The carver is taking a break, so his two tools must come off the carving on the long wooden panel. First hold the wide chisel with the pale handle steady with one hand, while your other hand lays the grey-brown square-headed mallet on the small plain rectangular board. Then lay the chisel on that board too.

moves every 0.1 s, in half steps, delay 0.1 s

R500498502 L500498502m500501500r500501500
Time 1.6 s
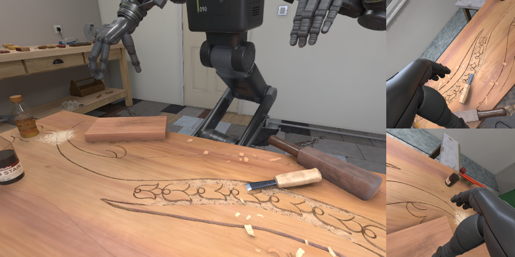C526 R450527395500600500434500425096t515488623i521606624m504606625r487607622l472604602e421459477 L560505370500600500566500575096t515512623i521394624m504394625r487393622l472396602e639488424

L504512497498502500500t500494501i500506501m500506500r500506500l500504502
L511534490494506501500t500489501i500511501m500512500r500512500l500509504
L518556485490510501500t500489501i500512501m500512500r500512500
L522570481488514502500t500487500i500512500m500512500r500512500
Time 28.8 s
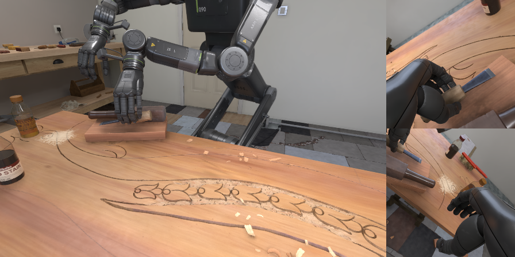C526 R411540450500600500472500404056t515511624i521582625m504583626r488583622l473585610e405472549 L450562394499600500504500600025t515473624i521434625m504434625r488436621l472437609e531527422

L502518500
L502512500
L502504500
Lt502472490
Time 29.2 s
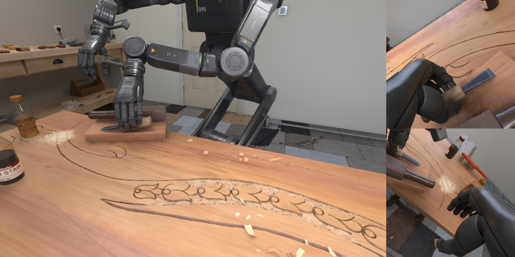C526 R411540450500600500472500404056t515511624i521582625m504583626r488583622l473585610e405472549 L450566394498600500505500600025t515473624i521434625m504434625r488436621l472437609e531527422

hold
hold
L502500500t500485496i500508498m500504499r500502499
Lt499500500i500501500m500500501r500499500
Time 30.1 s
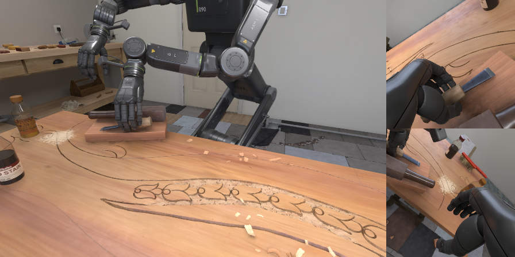C526 R411540450500600500472500404056t515511624i521582625m504583626r488583622l473585610e405472549 L450566394498600500505500600030t515476624i521431625m504432626r488434621l472435609e531528423

Li500492500m500492500r500490500l500487500
Lt500506500i500495500
Lt500501500
hold
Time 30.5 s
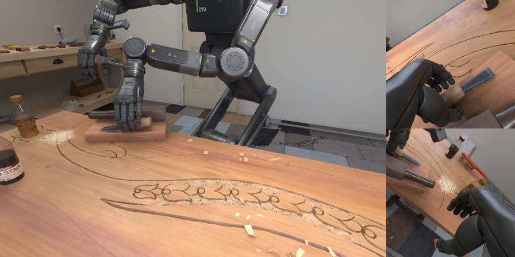C526 R411540450500600500472500404056t515511624i521582625m504583626r488583622l473585610e405472549 L450566394498600500505500600045t515484624i521423625m504424626r488424621l472422609e531528423

hold
L502484500m500500499
L502464502
L502442500
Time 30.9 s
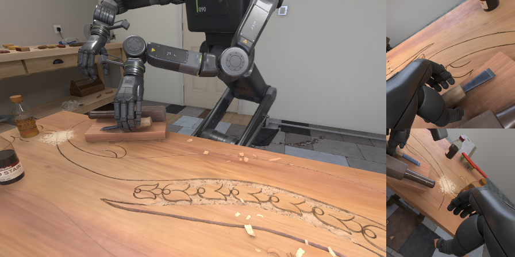C526 R411540450500600500472500404056t515511624i521582625m504583626r488583622l473585610e405472549 L450564394499600500505500600045t515483624i521423625m504424625r488423621l472421609e531527422

L502426500
L504416503
L511412507
L522418511e491484481
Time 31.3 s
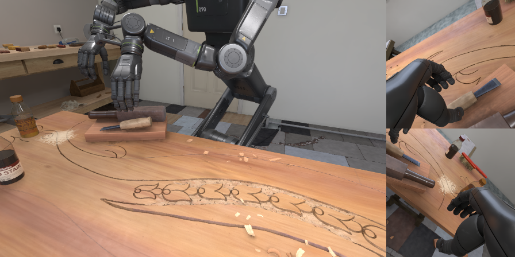C526 R411540450500600500472500404056t515511624i521582625m504583626r488583622l473585610e405472549 L451548394498600500505500600045t515483624i521423625m504423625r488423621l472421609e529525420

L531430518e497500506
L537446519e491526566
L537460519e485536597
L530474514e486524577
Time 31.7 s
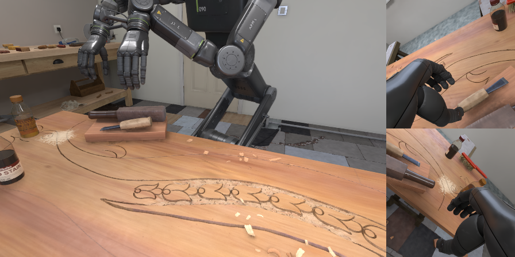C526 R411540450500600500472500404056t515511624i521582625m504583626r488583622l473585610e405472549 L457535398498600500505500600045t515483624i521423625m504423625r488423621l472421609e527526424

Le493508535
L504498499
hold
hold
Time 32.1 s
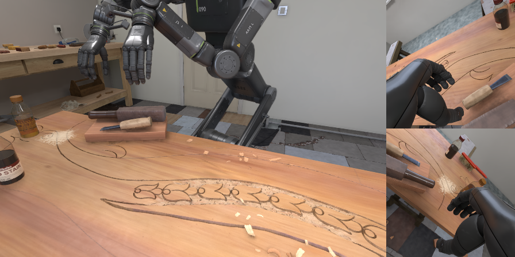C526 R411540450500600500472500404056t515511624i521582625m504583626r488583622l473585610e405472549 L460532399498600500505500600045t515483624i521423625m504423625r488423621l472421609e526529434

hold
hold
hold
hold
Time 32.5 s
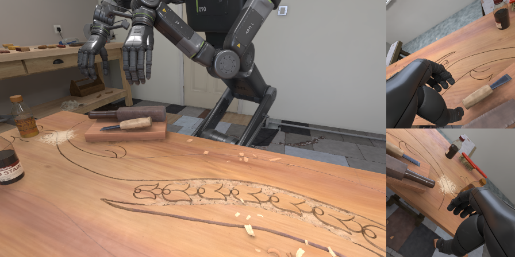C526 R411540450500600500472500404056t515511624i521582625m504583626r488583622l473585610e405472549 L460532399498600500505500600045t515483624i521423625m504423625r488423621l472421609e526529434

hold
hold
hold
hold
